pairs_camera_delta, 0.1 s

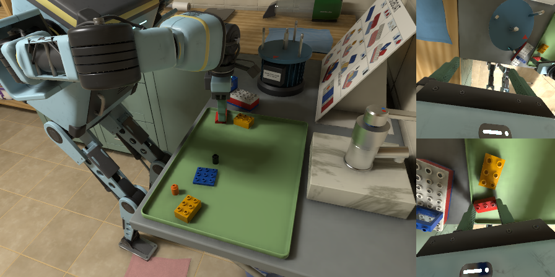R 41 -76 796, 5 77 63, -10 63 -77, 46. L 177 -477 845, 5 77 63, -40 60 -69, 110. Camera 475, -5 -77 -63

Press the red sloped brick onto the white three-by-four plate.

R: position x=+0 y=-2 z=-2 grip=-10
